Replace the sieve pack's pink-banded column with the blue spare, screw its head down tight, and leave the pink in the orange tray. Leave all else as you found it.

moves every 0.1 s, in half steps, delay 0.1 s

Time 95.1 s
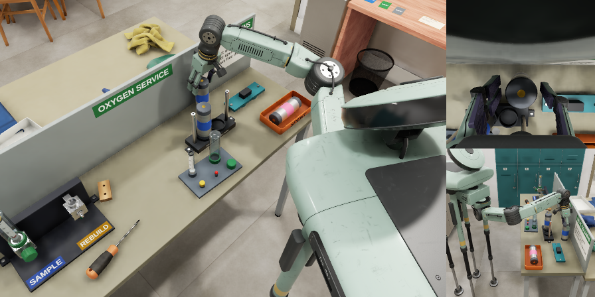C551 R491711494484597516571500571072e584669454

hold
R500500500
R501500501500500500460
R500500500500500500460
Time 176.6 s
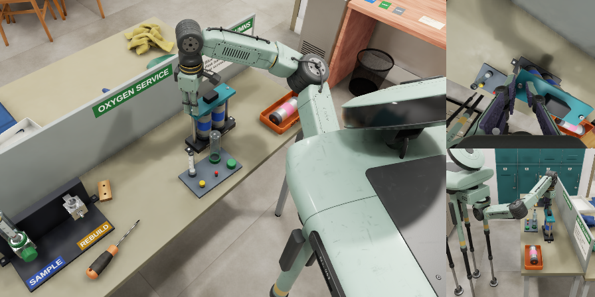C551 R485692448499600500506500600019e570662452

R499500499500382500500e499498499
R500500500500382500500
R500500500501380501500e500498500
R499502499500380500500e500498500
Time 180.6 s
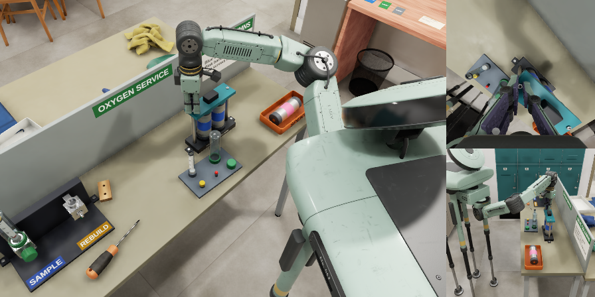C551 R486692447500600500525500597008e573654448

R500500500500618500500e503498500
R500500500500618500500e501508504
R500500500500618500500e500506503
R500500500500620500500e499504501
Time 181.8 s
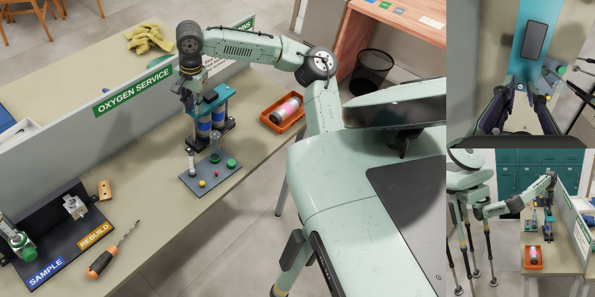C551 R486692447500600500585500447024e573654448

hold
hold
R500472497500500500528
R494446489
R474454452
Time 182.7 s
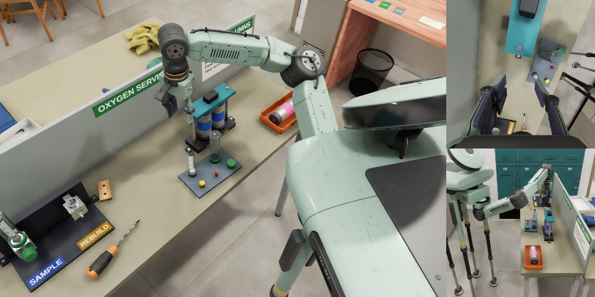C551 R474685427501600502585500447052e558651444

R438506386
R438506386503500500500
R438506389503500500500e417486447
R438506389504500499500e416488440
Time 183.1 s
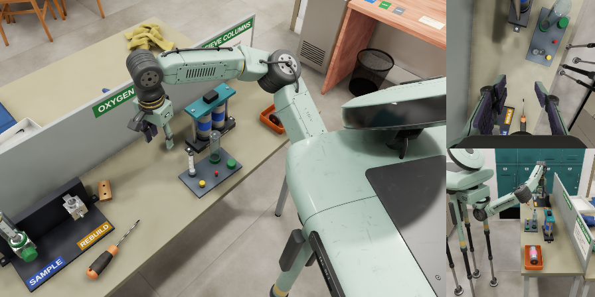C551 R462686404503600504585500447052e541648435

R436504388e413492432
R438506389501500499500e416498429
R438506386501500499500e417502419
R438506386503500500500e420506413
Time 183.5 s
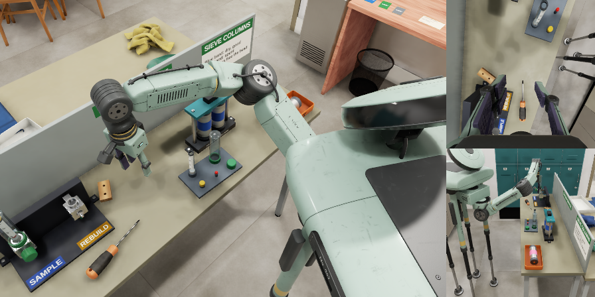C551 R449687381505600506585499447052e523648420

R438510389503500500500e422512408
R442522396504500499500e428518408
R446538406506500497500e437528410
R452562417507498498500e444536420
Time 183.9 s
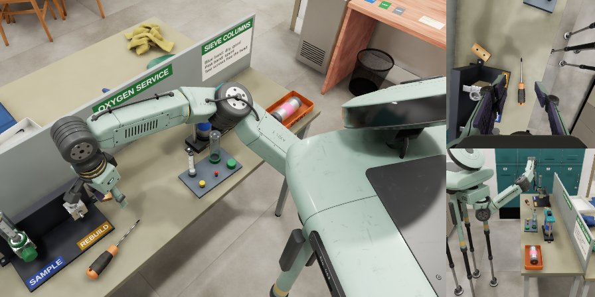C551 R437692359507599510585499447052e507651400

R457578427507498498500e451542427
R464592437508500497500e457546433
R468590447507500496500e465542438
R475576459507500496500
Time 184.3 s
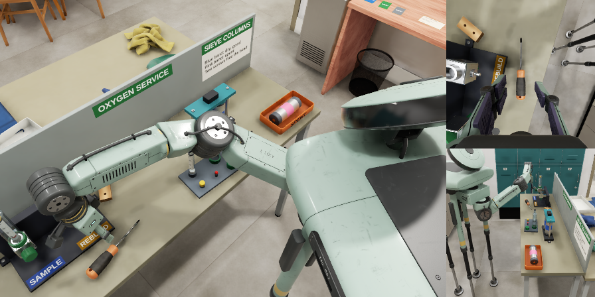C551 R429709346510598515585500447052e498660385

R481556471
R488534483503500500500
hold
R500500500
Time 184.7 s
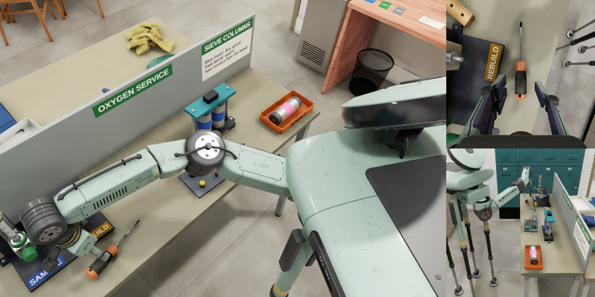C551 R426716341511598518585500447052e495665379

hold
R500504500
R503528503
R506556506
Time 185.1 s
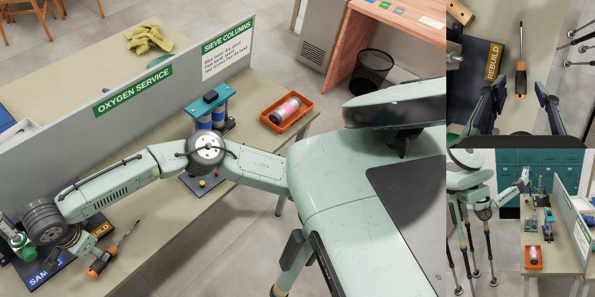C551 R427718341511598518585500447052e495665380

R504568507e497522523
R503566503e496518513
R500552500e496518507
R500540500
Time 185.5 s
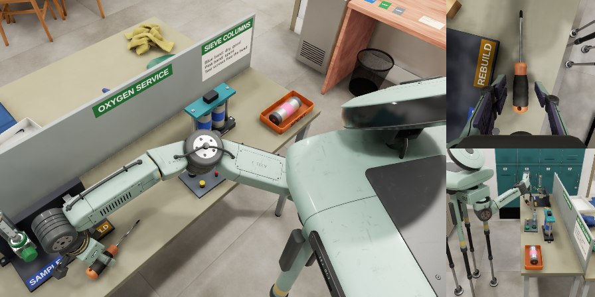C551 R427731342511598518585500447052e494670384

R499522501
R500508500
hold
R501500499500500500460
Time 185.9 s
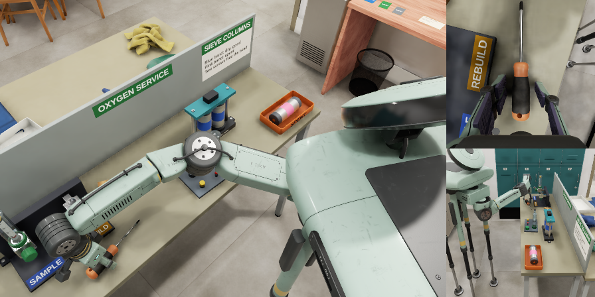C551 R427734342511598518585500447052e494671384

R500500500500500500460
R500498500500500500460
R500498500500500500460
R500500500500500500460
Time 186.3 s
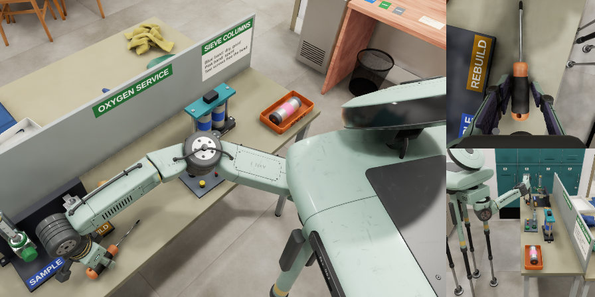C551 R427734342511598518585500447033e494671384

hold
hold
hold
hold
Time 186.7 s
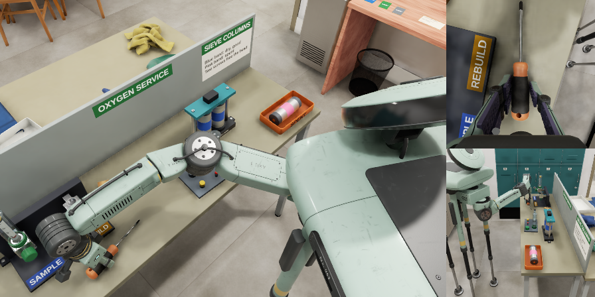C551 R427734342511598518585500447032e494671384

hold
R500468500
R503432500500498500500
R517408497499486501500
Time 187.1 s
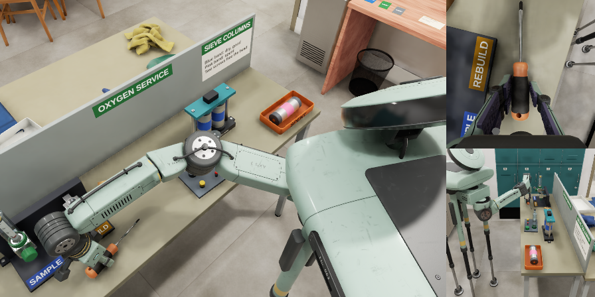C551 R427728342511598517585500448032e495669384

R537414494499472501500e524444524
R568430493496452501500e538438556
R595452495494436500500e546446579
R613468507493424499500e548478603
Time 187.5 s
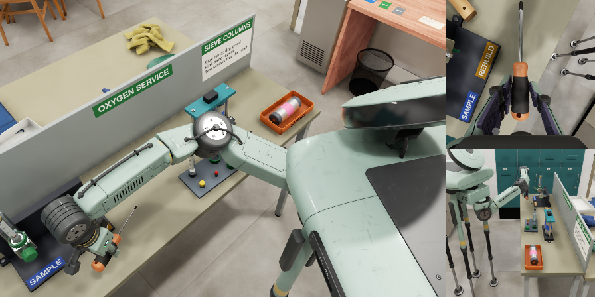C551 R440713341503598517597501476032e502657394

R620470520493420499500e550496610
R619470538493420496500e558502610
R617470549494420494500
R610472565494420494500
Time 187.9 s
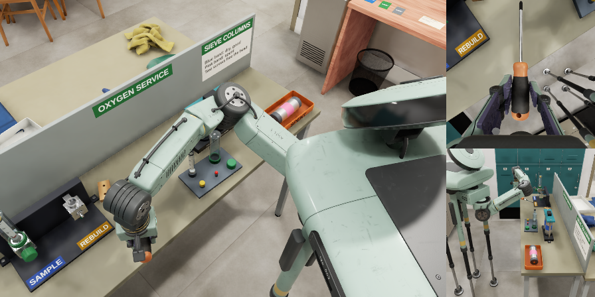C551 R464707347494599512594501533032e514656417

R603472578494418494500
R595472592494418492500e592530603
R585472599496420490500e593534591
R574470611497418492500e609526583
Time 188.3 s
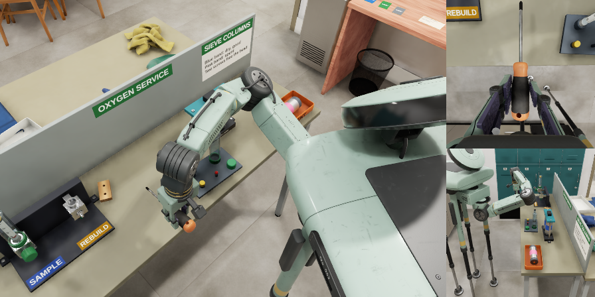C551 R484701365493600504562501578032e532662438

R562472619497416492500e620516572
R545472622498418490500e621494551
R531470625501418490500e608490535
R516470624503420491500e584490520
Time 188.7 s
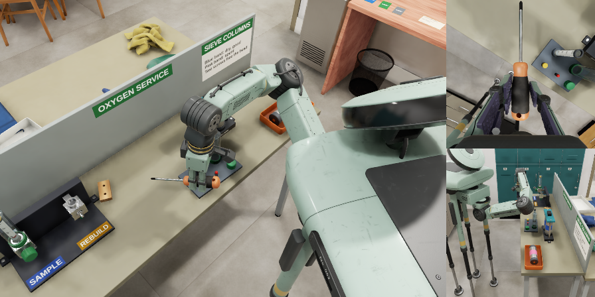C551 R494696389497600500508500600032e556664449

R502470624503418491500e568486510
R487470625503416491500e550476501
R475472618504418493500e527470493
R460470609506418494500e501476490
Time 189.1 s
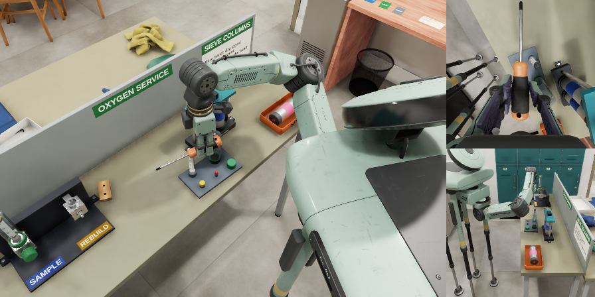C551 R493690413503600501452500588032e567660450

R449472601506420494500e476488490
R439472588507420496500e463482484
R432472579508418497500e453484482
R426470565510418498500e443492481
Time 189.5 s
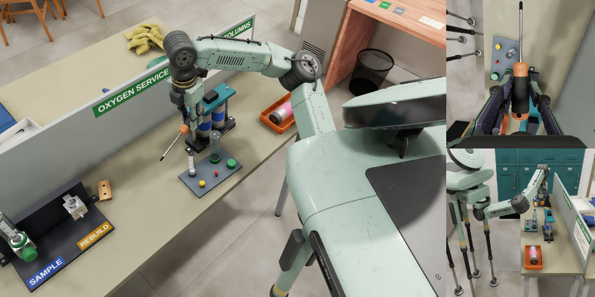C551 R481684432505600507412501548032e560657447

R421472552508418500500e438500481
R423472539510420501500e439498477
R428470528513422501500e449494475
R442464522518426504500e467486479
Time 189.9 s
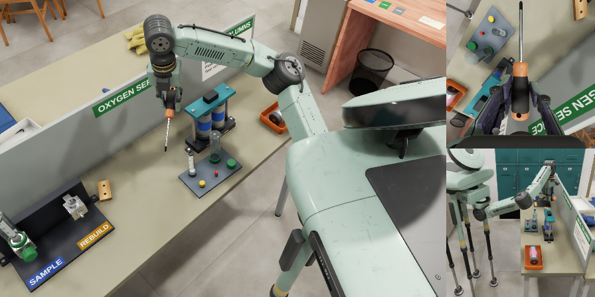C551 R466678440499599514400500493032e548656443

R462458522524434507500e494482489
R489450526528442511500e528482502
R513446532534448517500e562484516
R540444539538456524500
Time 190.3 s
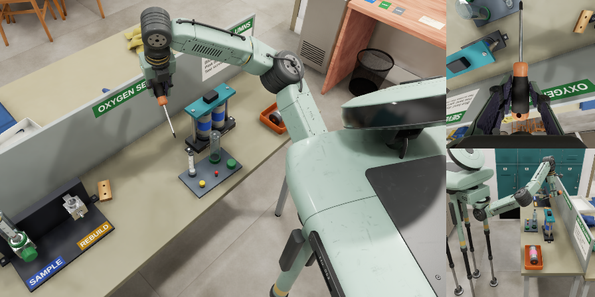C551 R463668445483594531412500452032e552652443

R560442544540462528500
R577446547539464532500
R590450548539466535500
R598458551536466538500e660578530
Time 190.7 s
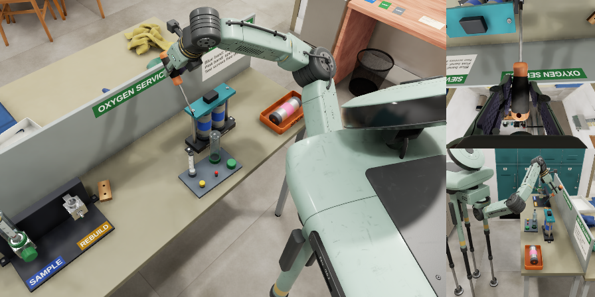C551 R478657455453575547428499430032e580658450

R605462552533466538500
R615468559532466542500
R620474561529466542500
R614486561525470541500
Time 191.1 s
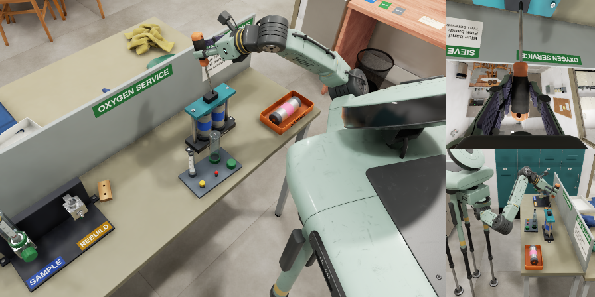C551 R501650466424545546448499415032e611685452

R595500554519474535500
R561522537512482525500
R530536521e521580479
R506530506500498503500
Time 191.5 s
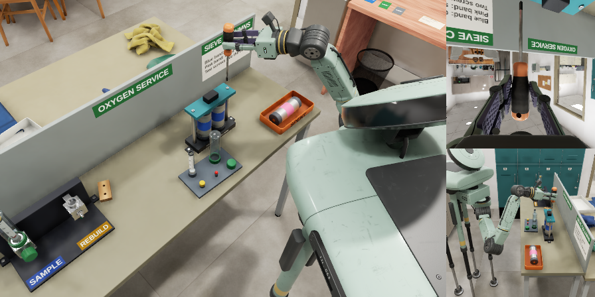C551 R515653474412526539460499409032e620711447

R500512500500500500500
hold
hold
R500506500500494497500
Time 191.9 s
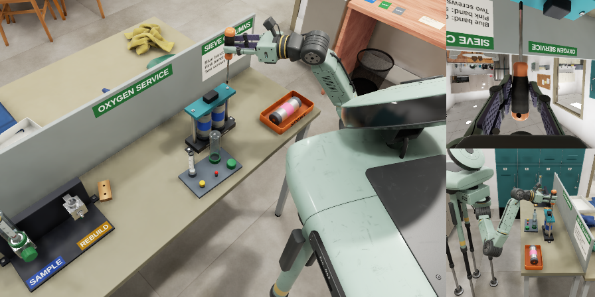C551 R515654474412526539459499409032e621713447

R500512500500490497500
R499516501500490497500
R497516500500492500500
R499514499500496500500
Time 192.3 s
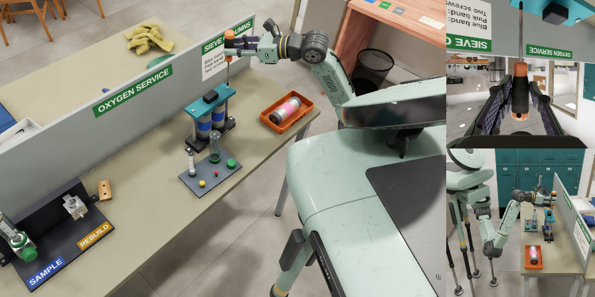C551 R515657474410527533465500406032e620716446

R501514499
hold
R500504500
hold
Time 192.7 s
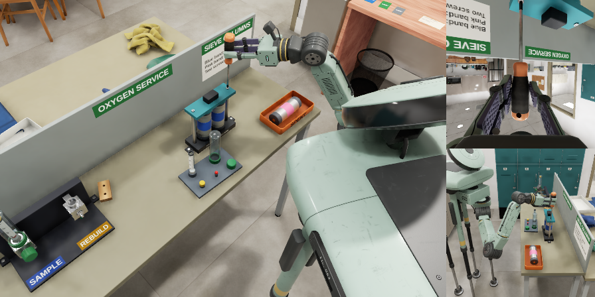C551 R515658474409527533466500406032e620718446

hold
R497508500500514497500
R497510500500528497500
R497510497500536497500
R497510500499538499500
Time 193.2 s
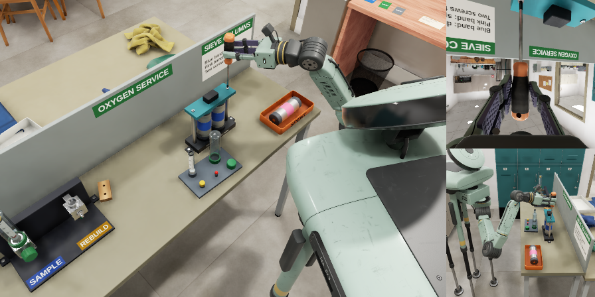C551 R515658473415526547452501412032e622715446

R497510500497538497500
R496510501497536497500
R494510500497536497500
R496510499497538497500
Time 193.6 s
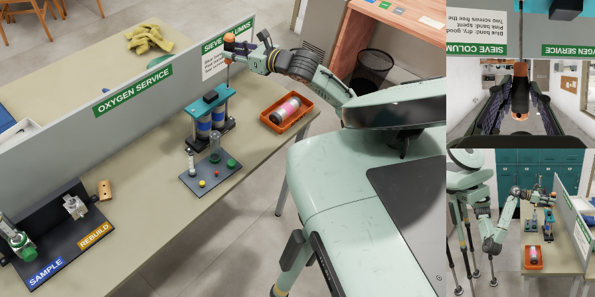C551 R515658473430526566431500427032e621705448

R496510499497538497500
R497510500497536497500
R496508501497536500500
R496508501497538500500e459426513
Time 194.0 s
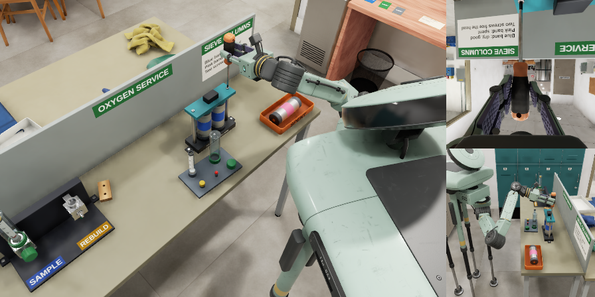C551 R514659472449526582415501447032e615693451

R494508500497538497500e463408506
R494508500497538497500e466398498
R497508500497538500500e465398491
R497508500497538500500e457400486
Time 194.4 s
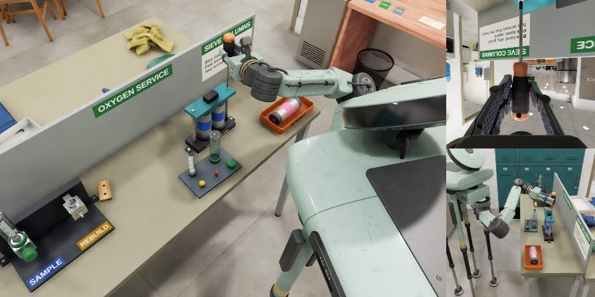C551 R514659472472526592404501471032e608673451

R496508501497538500500e450404482
R494508500497538500500e443414481
R496508501497538500500e446404467
R496508501497536500500e451398455
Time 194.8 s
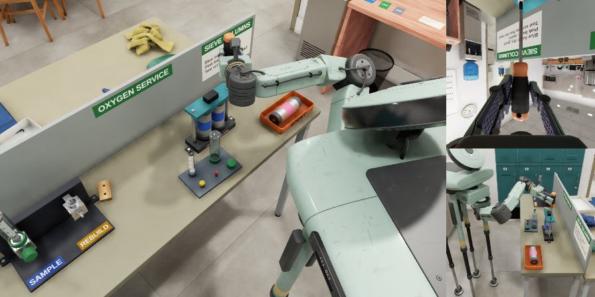C551 R513659472496526597400501496032e598654446

R499508501497524500500e470428465
R499508501497512500500e483468483
hold
hold
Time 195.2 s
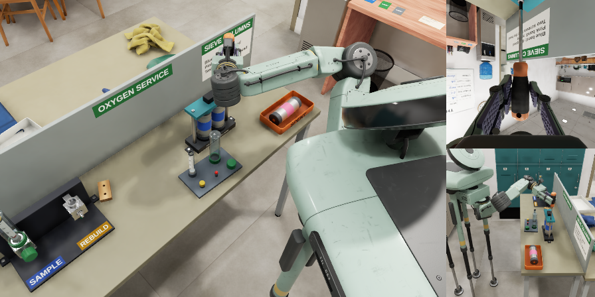C551 R513659472506526596400501506032e595645442

R501496501497492500500
R503484503496480501500
R504478501499470501500
R506480500500466500500
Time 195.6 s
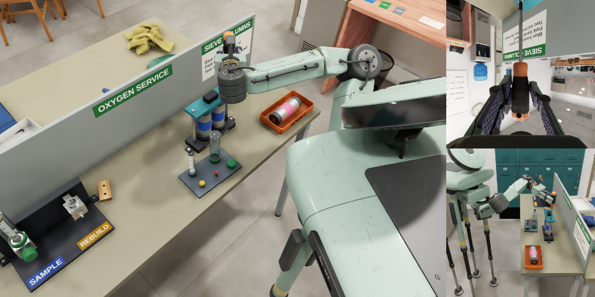C551 R513656472494528596400501494032e602648442

R506486500501470501500
R504488501501476501500
R501494501500486500500
hold
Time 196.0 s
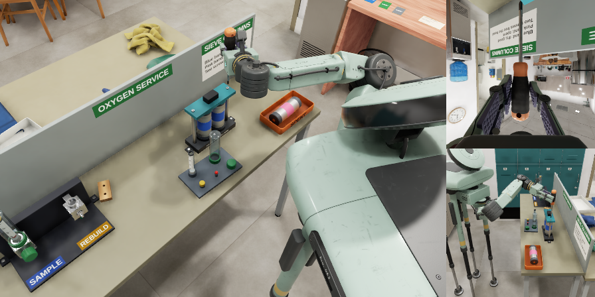C551 R514654472478527594403500476032e612654442

hold
R499500499
hold
hold
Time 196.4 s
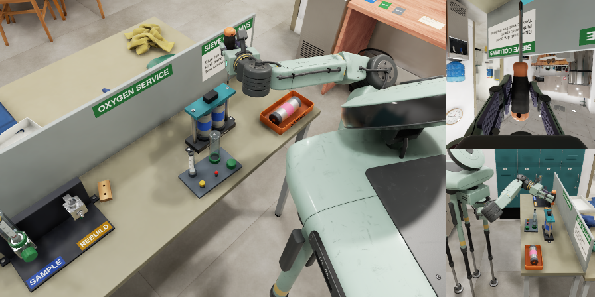C551 R514654472477528593403501476032e612654442

R501500501
hold
R503500503 B499501500
R504500504 B498502500
R506500506 B497503500
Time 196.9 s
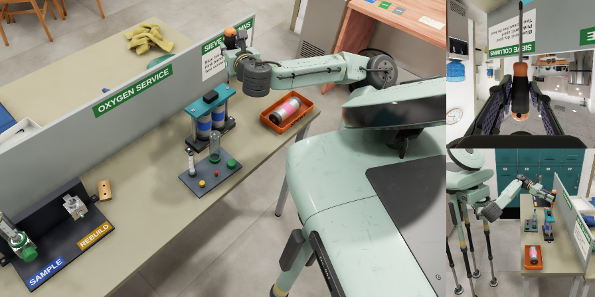C551 R514654473477528593403501476032e613654441

R504500507 B497504500
R506500508 B497505500
R507500510 B497505500
R510500513 B496506500
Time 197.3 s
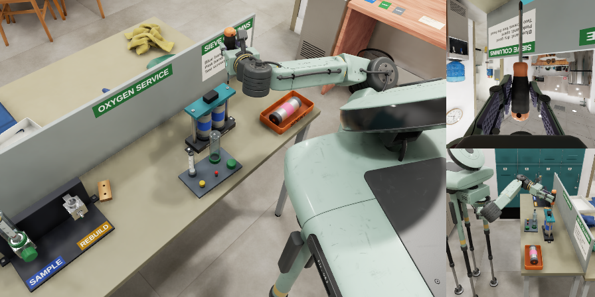C551 R514654472477528593403501476032e613655439

R511498511 B495506500
R510498513 B494507500
R511500514 B494507500
R514500517 B493508500
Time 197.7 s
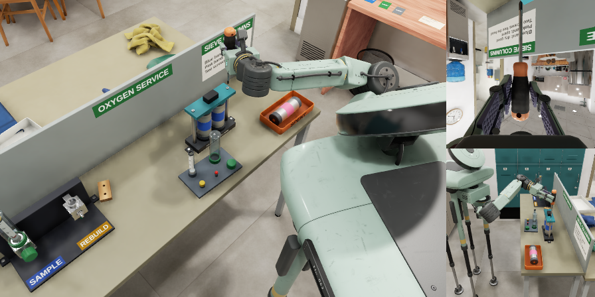C551 R514654472477528593403501476032e613657436

R514500517 B493509500
R514500517 B493509500
R516500518 B492510500
R517500520 B492510500
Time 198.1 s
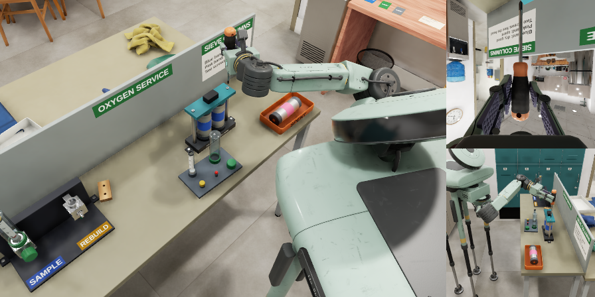C551 R514654472477528593403501476032e614660432

R517498520 B491511500
R517500522 B491511500
R519500524 B491512500
R522500524 B491513500
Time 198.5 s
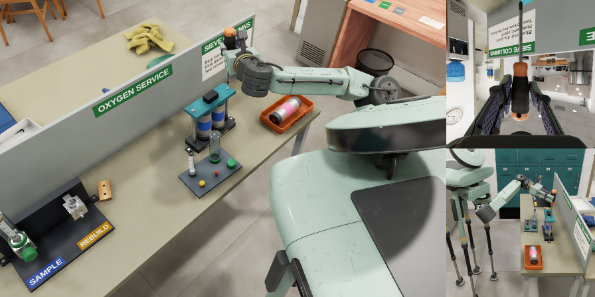C551 R514654472477528593403501476032e614662426

R519500524 B490513500
R520500525 B490513500
R522498524 B490513500
R522500527 B489513499
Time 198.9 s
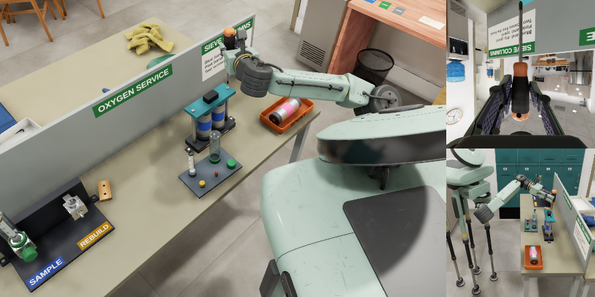C551 R514654472477528593403500476032e613666420

R522500527 B489513500
R524500527 B489514500
R524498527 B489515500
R522500529 B489515500
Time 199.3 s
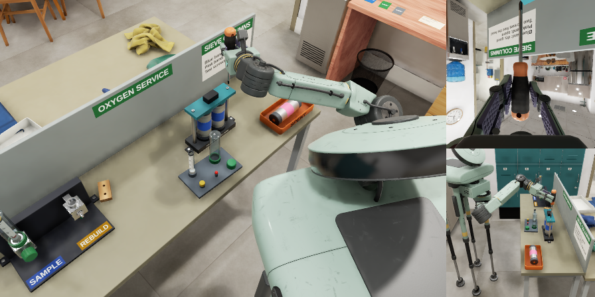C551 R514654472477528593403500476032e612669413

R522500527 B488514500
R523500528 B488514500
R524500527 B488514500
R523500528 B489515500
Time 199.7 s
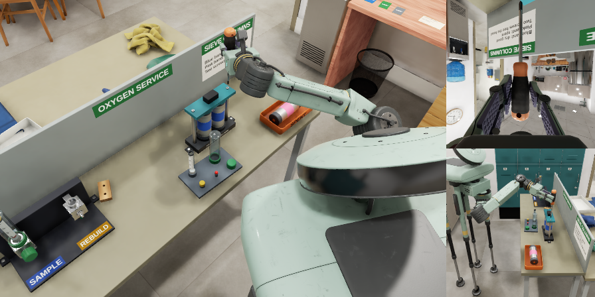C551 R514654472477528593403500476032e611672406

R523500528 B489515500
R523500528e515508490 B489515500
R523500528 B489514500
R523500528 B489514500
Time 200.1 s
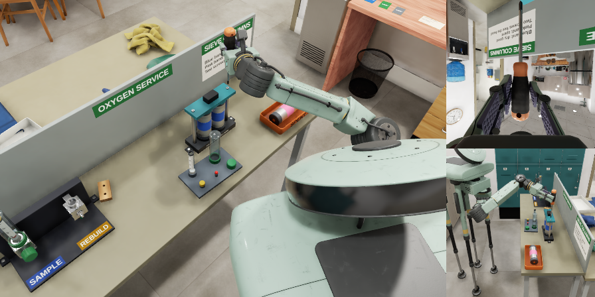C551 R514654472477528593403501476032e608674398

R523500528 B489514500
R523500525 B489514499
R523498525 B489514499
R522498524 B489513500
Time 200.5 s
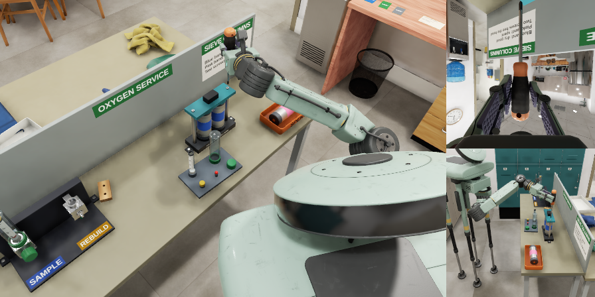C551 R514654472478528593403501477032e606676392

R520500525 B490513500
R519500524 B490512500
R520500525 B490512500
R520500522 B490512500
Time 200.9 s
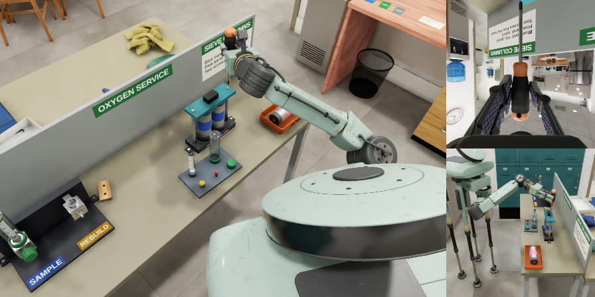C551 R514654472477528593403501476032e603678386

R519498521 B491511500
R517500522 B492511500
R517500520 B492510500
R516500518 B492510500
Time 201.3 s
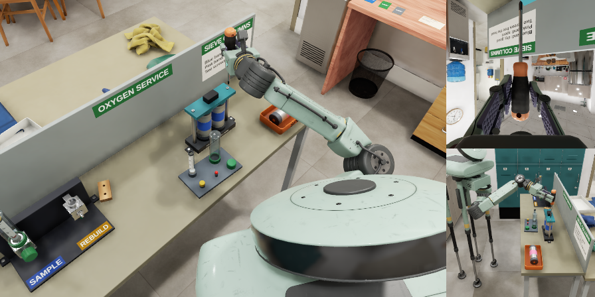C551 R514654472478528593403500477032e600679381

R514500517 B492510500
R514500517 B493509500
R513500515 B494508500
R511500514 B495507500
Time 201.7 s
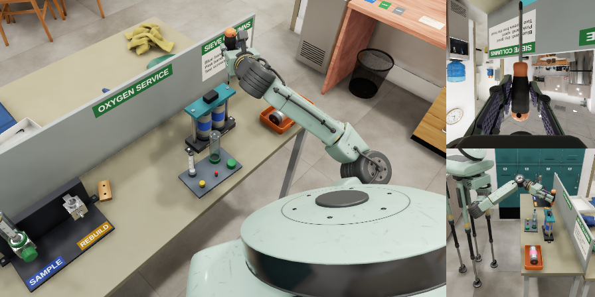C551 R514654472478528593403501476032e598681377

R511500514 B495507500
R509500511 B495507500
R509500511 B495506500
R509500508 B496505500
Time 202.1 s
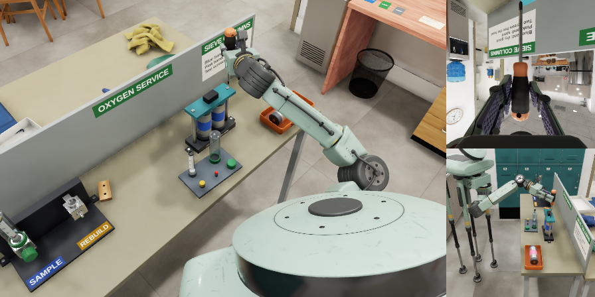C551 R514654472478528593403501476032e596681375

R509500508 B497504500
R506498506 B497503500
R503498506 B498503500
R503498503 B498502500
